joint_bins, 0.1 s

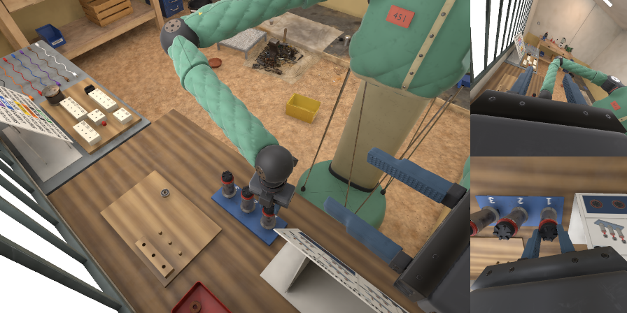R joints 75 39 -93 111 -106 83 64, 686 -91 145, 0 0 -100, -17 98 0, 33. L joints 57 9 -5 88 -75 97 158, 839 93 637, -18 -98 -10, -95 15 26, 60. Torso joints 821. Base. Camera 1029 100 888, -45 -41 -79, -62 78 -5

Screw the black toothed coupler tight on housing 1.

124 128 133 128 126 130 169 2 128 128 128 128 128 128 128 139 128 128 128 128
